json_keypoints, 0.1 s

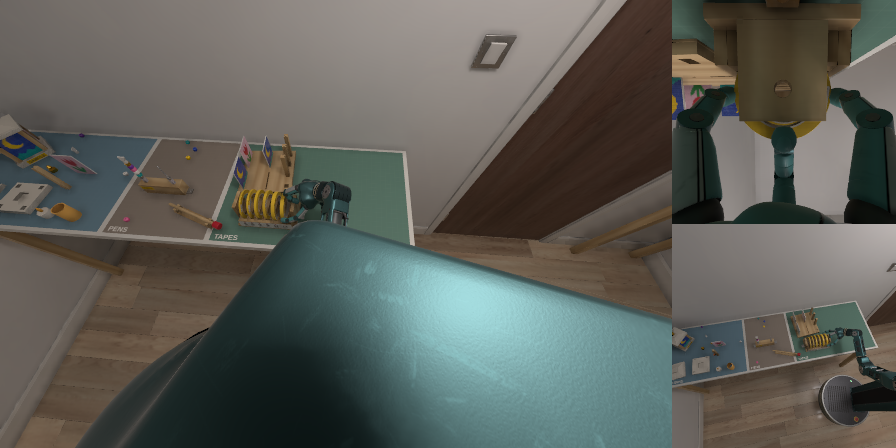R 361 -424 100, 87 21 -44, 1 89 45, 86, tips 0 -68 155, 56 32 154, 18 -11 99. Base. Head -72 61. Camera 50 -62 740, 15 -46 -88, -95 -31 0
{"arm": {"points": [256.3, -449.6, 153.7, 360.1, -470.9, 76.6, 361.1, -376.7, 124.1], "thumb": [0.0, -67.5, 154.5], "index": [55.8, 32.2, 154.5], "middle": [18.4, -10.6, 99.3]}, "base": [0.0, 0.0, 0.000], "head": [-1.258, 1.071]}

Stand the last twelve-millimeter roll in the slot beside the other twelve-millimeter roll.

{"arm": {"points": [256.8, -449.7, 154.2, 360.2, -464.5, 79.9, 361.3, -383.5, 120.5], "thumb": [0.0, -54.4, 155.5], "index": [39.1, 23.0, 155.2], "middle": [18.5, -10.8, 99.8]}, "base": [0.2, 0.0, 0.000]}
